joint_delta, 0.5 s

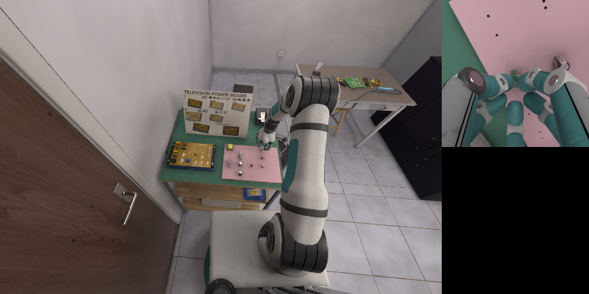R joints 9 49 96 0 35 -108, 608 -83 65, 0 0 -100, -16 99 0, 18, tips 0 -17 147, 16 -5 146, 10 14 146, -10 14 147, -16 -5 146. Torso joints 761. Base. Camera 16 185 897, 58 -1 -82, -2 -100 0

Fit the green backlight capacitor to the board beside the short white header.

R498505497497497505499t500500500i500500500m500500500r500500500l500500500 B500500500
